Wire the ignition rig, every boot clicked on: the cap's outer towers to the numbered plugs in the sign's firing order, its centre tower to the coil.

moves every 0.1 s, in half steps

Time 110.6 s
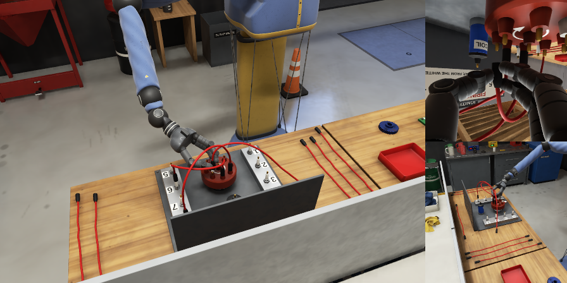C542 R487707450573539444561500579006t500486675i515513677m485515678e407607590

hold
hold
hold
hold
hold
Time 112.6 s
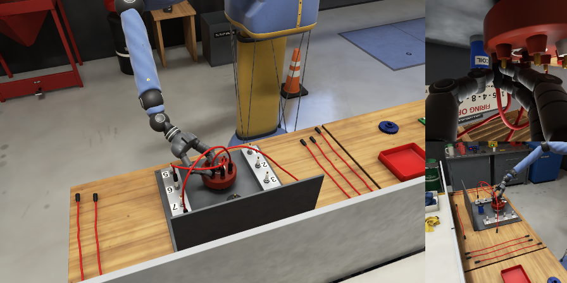C542 R486715449571546446564493577006t500486675i515514677m485516678e409610587

hold
hold
R502500504
R502492504
R502490504
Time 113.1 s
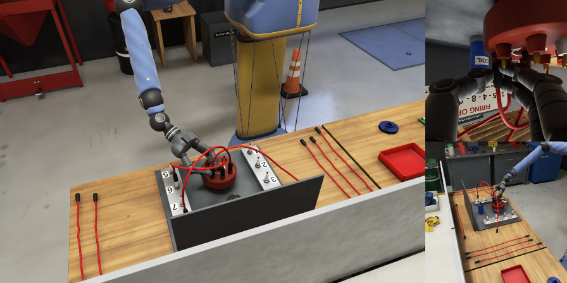C542 R486715449570546446564493577006t500486675i515513677m485516678e409610588

hold
hold
Rt500518491i500486494m500486494
Rt500501500i500500501m500499500
Rt500499500i500501500m500501500
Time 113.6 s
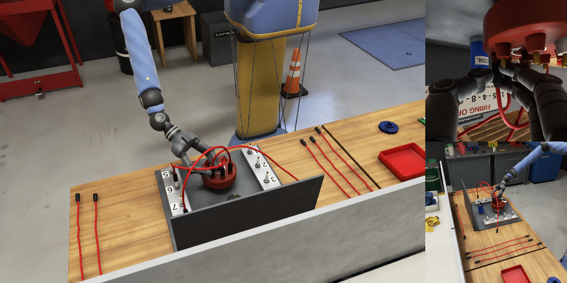C542 R486715449570547446564493577008t500485676i515514677m485516678e409609589

Rt500498500i500503500m500502500
Rt500497499i500503499m500503499
Rt500492500i500508500m500508500
Rt500490500i500509500
Rt500493501i500507501
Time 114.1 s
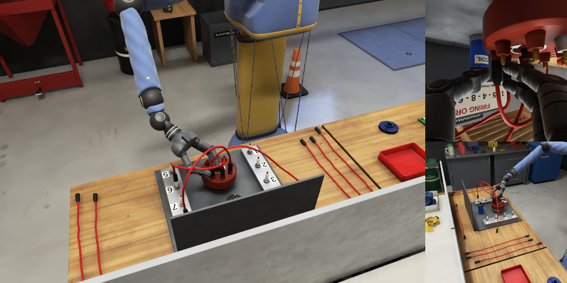C542 R486714449570546446564493577020t500478676i515520677m485522678e409609588

hold
hold
hold
R500494504
R498488504
R494480508
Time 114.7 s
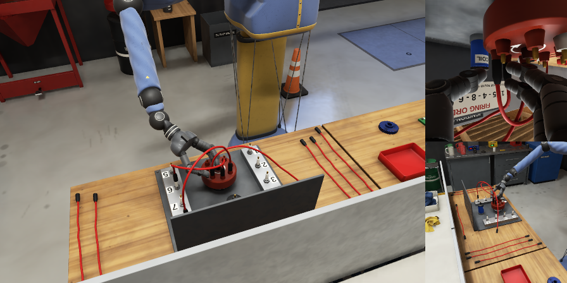C542 R485713450570546446564493577029t500473676i515525678m485525678e408609589

R486472514
R477462523
R471454531500506500500
R473452543500514498500
R482452551498524498500
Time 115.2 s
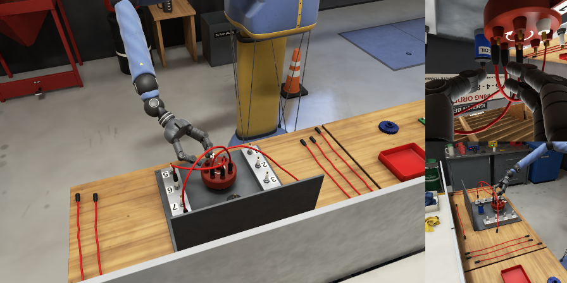C542 R478703457566546440570492571029t500473676i515525678m485525678e401606602

R494450556498534496500
R510450556498544496500
R524454555498552496500
R538462549500554494500
R551474540502554496500
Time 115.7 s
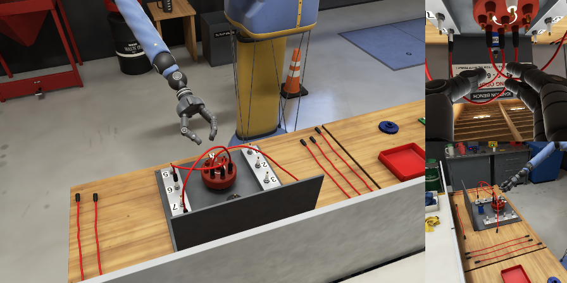C542 R483692471535543417593489534029t500473676i515525678m485525678e394605621

R565486532504552498500
R585504521510548498500
R594518513514546498500
R586520505512536500500
R570518502510526500500e553498394
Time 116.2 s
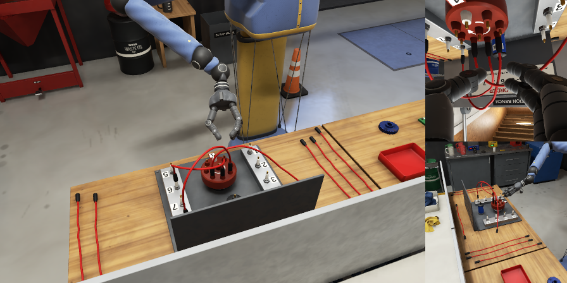C542 R503695475502551414599486494029t500473676i515525678m485525678e403607599

R560516502510522500500e557494398
R560514500510520500500e565498396
R558516498510520500500e576502391
R554516498510520498500e581504393
R552514496508520498500e591508395
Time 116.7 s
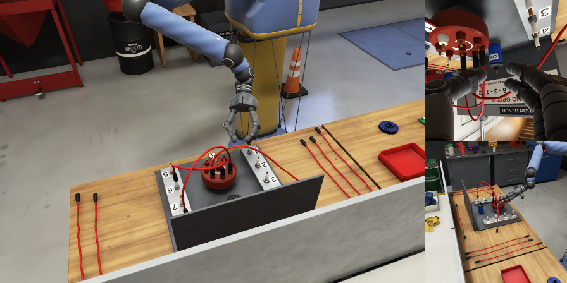C542 R518700474489557419596484476029t500473676i515525678m485525678e420606572

R550514498508520498500
R550514498510520500500
R546514500510518500500
R542510499508516500500
R536510501506516500500e580502439
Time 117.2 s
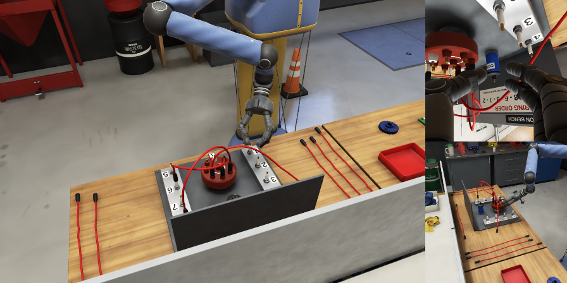C542 R530704474479563425591484461029t500473676i515525678m485525678e444610549

R536512501506516498500e586476443
R538512501506516498500e592446439
R536508501506514500500e594432447
R534506501506514500500e590438453
R538508501508516498500e591450459
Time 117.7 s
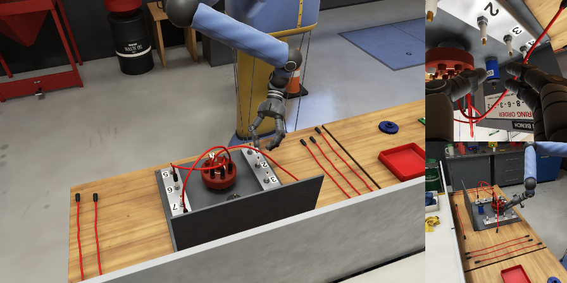C542 R538707474472566430585483451029t500473676i515525678m485525678e469597534

R552514502510520496500e607458458
R564518502510524494500e619464460
R570520500510526494500e619474466
R582524495510530492500e627490470
R600528489510538488500e635506474
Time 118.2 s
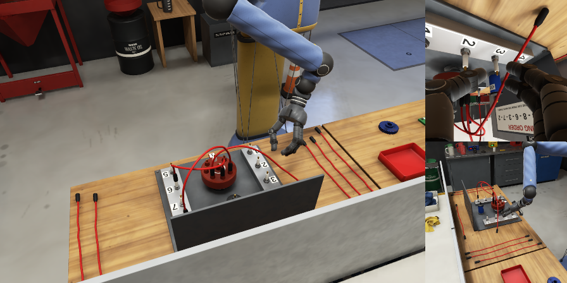C542 R555714473462573443571483432029t500473676i515525678m485525678e502588525

R609532478509544484500e627520482
R607532464507544482500e618534488
R589534455503540484500e604534495
R564534450502534486500e598520499
R539536457500526490500e574514504
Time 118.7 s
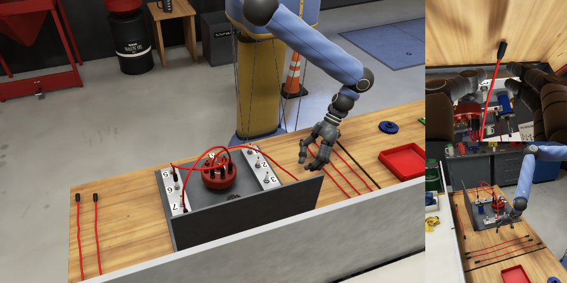C542 R581725461455582465534480408029t500473676i515525678m485525678e534594522

R521530467498514492500
R505524482498506496500
R496514492498502498500
R496508498
hold
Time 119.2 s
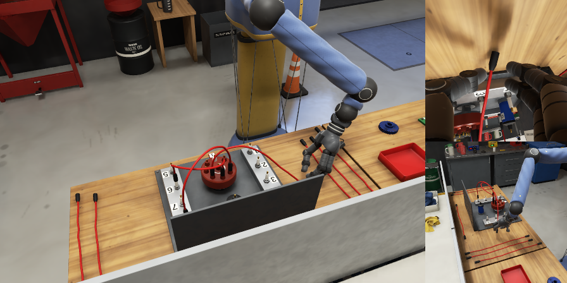C542 R582731457455583466529478407029t500473676i515525678m485525678e540598522

hold
hold
R498506500502504500500
R496516496506508500500
R492528492510512500500
R488538490512514500500
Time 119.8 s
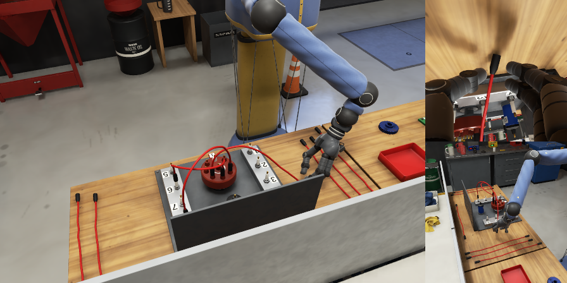C542 R581735456454584473523482405029t500473676i515525678m485525678e542602522

R488538492508510500500
R490532494504506500500
R492518498
R494510502
hold
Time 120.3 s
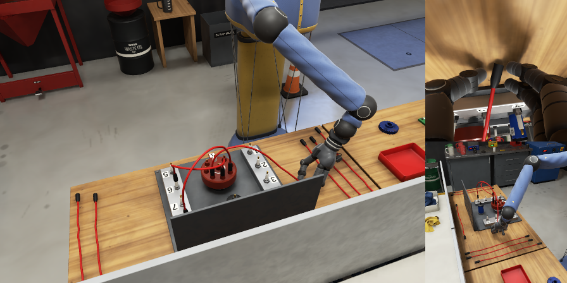C542 R578743454452585479518486403029t500473676i515525678m485525678e544610522

R500498502
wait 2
Rt500505500i500495500m500495500
hold
Rt500505500m500495500
Rt500505500i500495500m500495500
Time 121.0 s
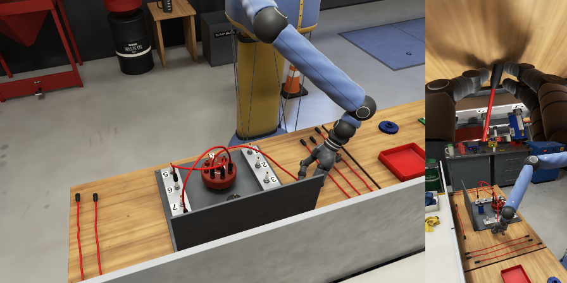C542 R578743454453585479518486403020t500478676i515521678m485521678e544610522

Rt500505500i500495500m500495500
Rt500505500i500495500m500495500
Rt500505500i500501500m500495500
Rt500501500i500499500m500499500
Rt500514494i500488496m500489496
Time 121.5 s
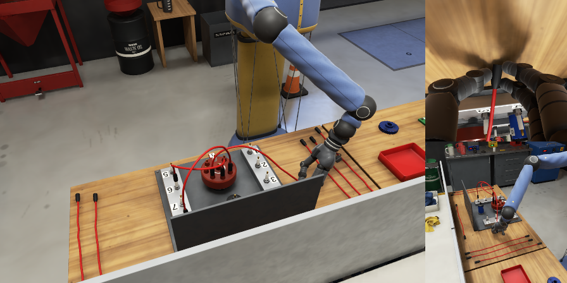C542 R578743454453585479518486403013t500482677i515519678m485517679e544610522

Rt500527486i500477490m500479490
Rt500535479i500471486m500471485
hold
Rt500535479m500472486
Rt500534480
hold
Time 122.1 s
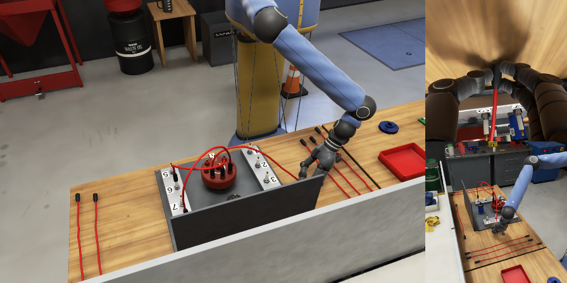C542 R578743454453585479518486403007t500485676i515514677m485515677e544610522

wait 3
R502494502
R502490502
R504486504502496500500
R506484504502490498500
R504480504504480498500e482476499
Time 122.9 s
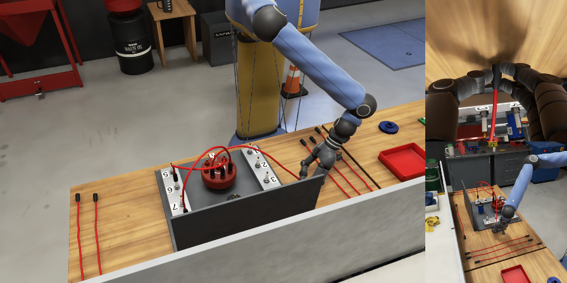C542 R579741454454586478522487403007t500485676i515514677m485515677e542608522

R496478504504466500500e472466495
R484476503502450504500
R472474503502438504500
R464474501500434506500e392472502
R456470499498434506500
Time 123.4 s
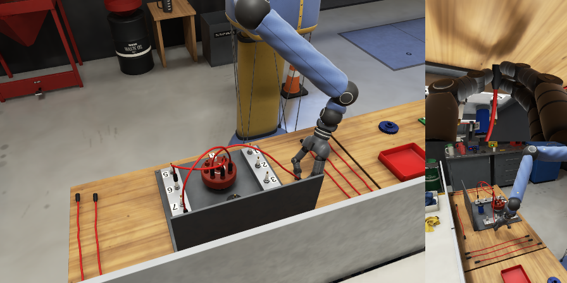C542 R574735454466585460564490424007t500485676i515514677m485515677e524596522

R452470500494434506500
R452464500492434506500
R450464504488436508500e381452526
R448460506480444511500e391456530
R446458510472452511500e389472534
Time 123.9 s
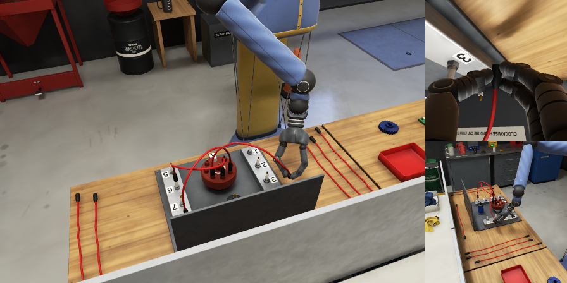C542 R562727453487579440595493469007t500485676i515514677m485515677e493583527

R446460512464464509500e379506538
R446462514460476509500e375536542
R446466514460486509500e387550542
R450470510464494507500e415538537
R458478507472498505500e441526528
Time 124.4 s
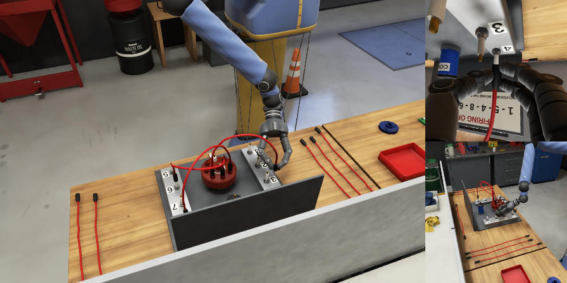C542 R546717455497553415600499496007t500485676i515514677m485515677e464589537

R468482503478500503500e465516517
R480488503486500502500e482510509
R490494502492500500500e496502502
R496496502e504496498
Re504498498
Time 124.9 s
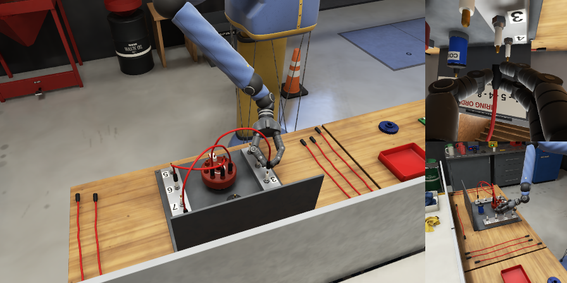C542 R541714455496543410600500495007t500485676i515514677m485515677e458591541

hold
hold
R502500502498500502500e502510498
R502506502e502514498
R502512502496500502500e508518494
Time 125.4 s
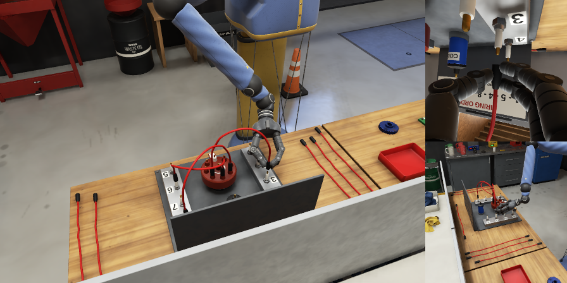C542 R541715455496542410600501495007t500485676i515514677m485515677e458592541

R502514502496500502500e512516492
R502518502496500502500e512518492
R502518502e506518494
R502516504e500522498
R500512504e498522500
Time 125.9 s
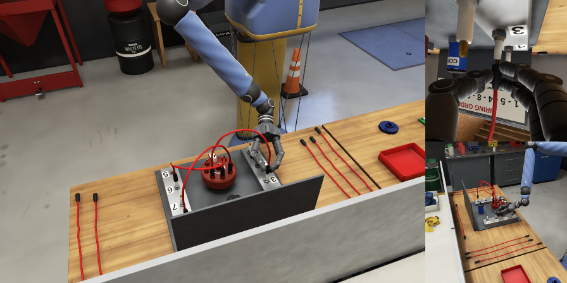C542 R541720455495540409600502495007t500485676i515514677m485515677e460597539

R500516504e498522498
R502518502e500522496
R502518502e498526504
R502512502e494520500
R502514502
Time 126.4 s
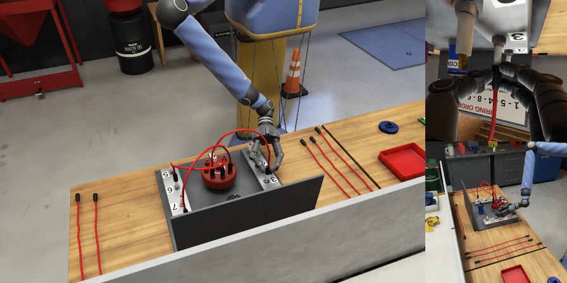C542 R541722455495539408600502495007t500485676i515514677m485515677e459602540

hold
hold
R502502502e486512506
R502492502e474514513
R502492502
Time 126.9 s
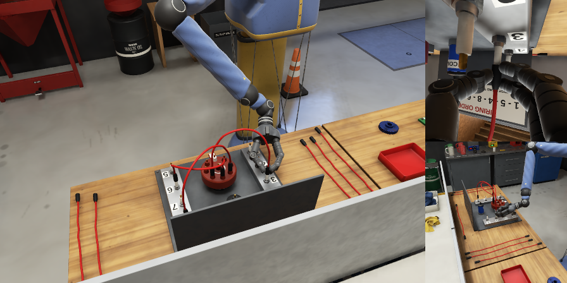C542 R541722455495540408600502495007t500485676i515514677m485514677e457603541

R502492502
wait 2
Rt500527486i500480491m500479491
Rt500509496i500493497m500492497
Rt500499500i500501500m500501500
Rt500498500i500502500m500502500
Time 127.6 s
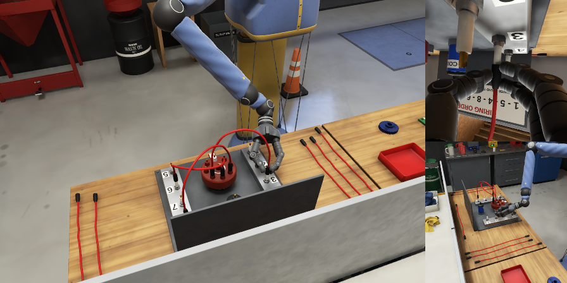C542 R541722455495540409600502495009t500484676i515514677m485515678e456603541

Rt500498500i500503500m500503500
Rt500497500i500504500m500504500
Rt500494500i500507500m500506500
Rt500493500i500506501m500506500
Rt500496500
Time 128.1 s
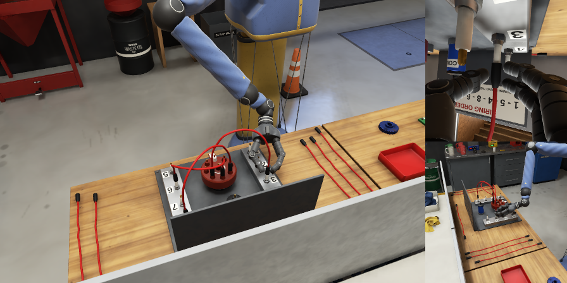C542 R541721455495540409600502495023t500476676i515521677m485522678e456603541

hold
Ri500501500
R502496504i500501500
R502494508e486518506
R503490516e480520513
R499488526e480512515
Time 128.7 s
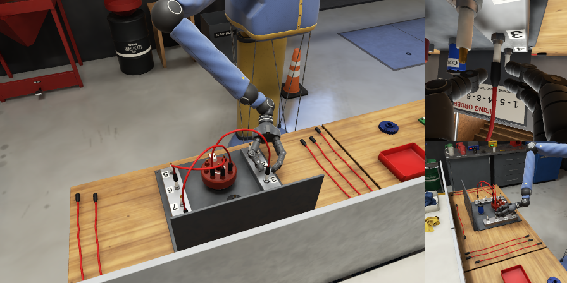C542 R541721457495540409600502495027t500475676i515523678m485524678e453605543

R503480540500498500500e476506515
R508478554502498502500e475504519
R516474564508498502500e457516531
R524478565516494499500e441538546
R524484555518492499500e438552550
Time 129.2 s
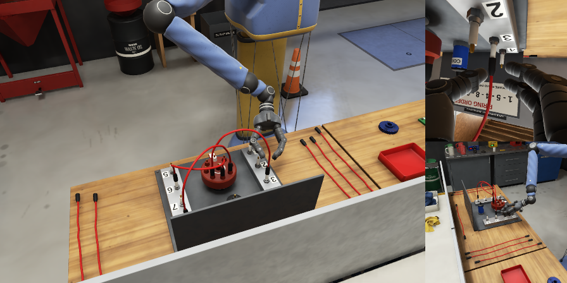C542 R544716471497546411600503498027t500475676i515524678m485524678e443609550

R521490539520492499500e461550539
R521494531520494501500e479542519
R523494531520494501500
R531500535526490501500e518500487
R541504539534488503500e539476467
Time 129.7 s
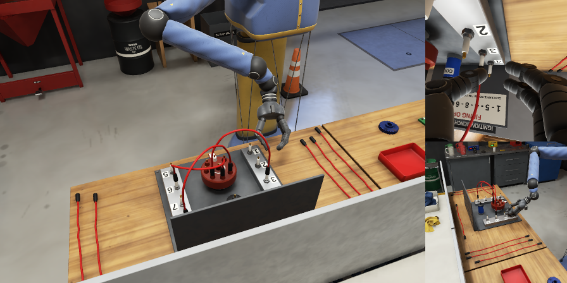C542 R551716481504562422600503507027t500475676i515524678m485524678e440617554

R547506542538488505500e549470458
R562514550544486507500e559476454
R576526562548482508500e570484448
R588528567550480508500e586488445
R594528573550482510500e600492441
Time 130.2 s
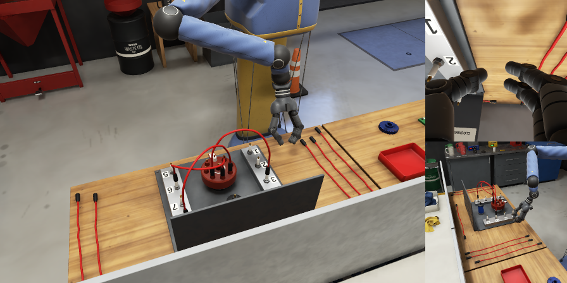C542 R568723496509588453597502523027t500475676i515524678m485524678e457612541

R595516575548488512500e610492440
R591508577548492512500e616480444
R578504571544496513500e614458452
R560506562538498511500e603456463
R543512545526500507500
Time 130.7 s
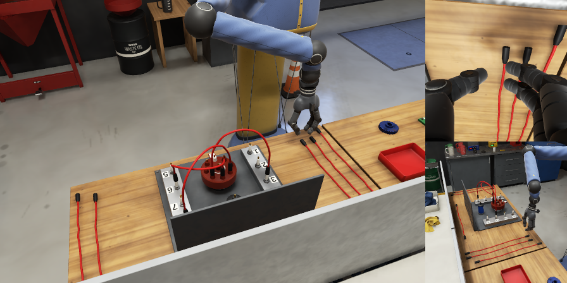C542 R589726515502600492595500530027t500475676i515524678m485524678e487604528

R525522529516502505500
R512516512508502502500
R504516506504500500500
R502510502
hold
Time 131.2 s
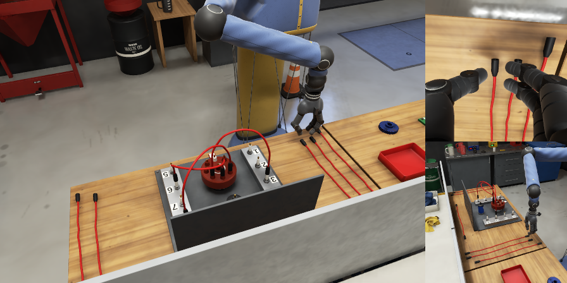C542 R592731519500600500595500530027t500475676i515524678m485524678e493607526

hold
hold
R500506500
R500516498500498500500e504504500
R502532494e506514500
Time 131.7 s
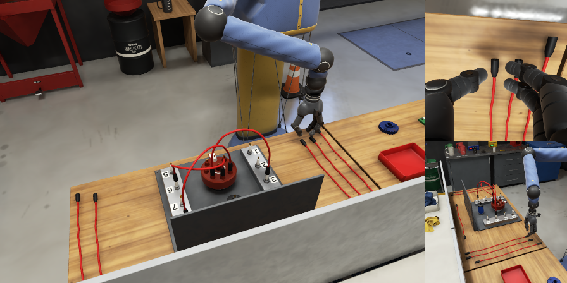C542 R592733519500600500595500530027t500475676i515524678m485524678e493608526

R502542492500498500500
R500548496
R500534496
R500524502
R502512502
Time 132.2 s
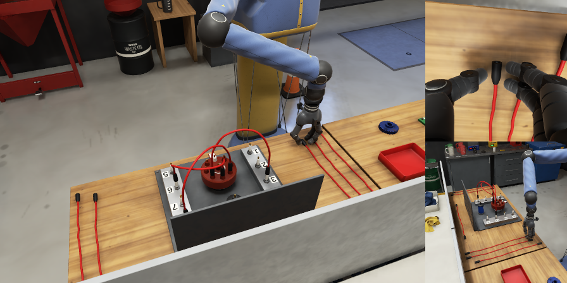C542 R592744517500600500595500531027t500475676i515524678m485524678e495614526

hold
R502500504
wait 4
R500498502
hold
hold
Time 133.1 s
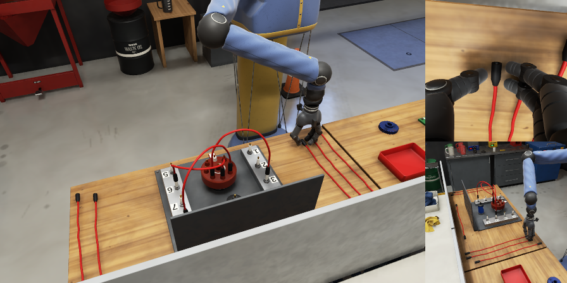C542 R592745517500600500595500531026t500475677i515524678m485524678e495614526

Rt500499501
hold
Ri500501500
Rt500505500i500496500m500496500
hold
Rt500505500i500495500m500496500
Rt500505500i500495500m500496500
Rt500505500i500495500m500496500
